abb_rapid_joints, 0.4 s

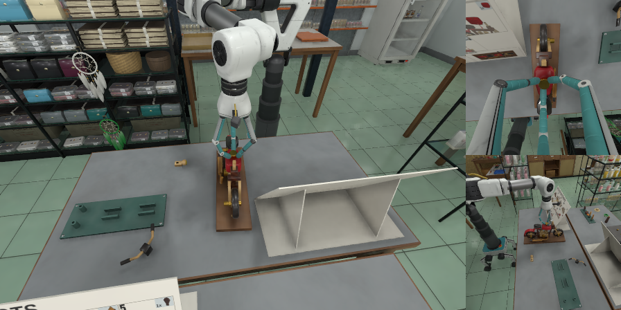R joints 98 38 -106 66 100 -82 153, 707 -351 982, 0 0 -100, -59 -80 0, 18, tips 0 -14 199, 14 8 199, -14 8 199. Torso joints 400. Base. Camera 1154 -423 1411, -71 11 -69, 15 99 0
MoveAbsJ [98.2,38.3,-105.9,66.1,99.9,-81.9,152.8], vmax, fine, tool0;
g_MoveTo 18.2;
Set_thumb [0.0,-14.2,198.7];
Set_index [14.3,8.4,198.7];
Set_middle [-13.6,7.8,198.9];
Set_torso [399.7];
Set_base [0.0,0.0,0.0];

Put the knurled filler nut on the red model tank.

MoveAbsJ [98.3,38.3,-106.4,66.1,100.1,-81.6,161.0], vmax, fine, tool0;
g_MoveTo 17.7;
Set_thumb [0.0,-15.2,198.7];
Set_index [14.6,9.0,199.1];
Set_middle [-14.3,8.2,199.5];
Set_torso [400.6];
Set_base [0.1,-0.2,0.0];
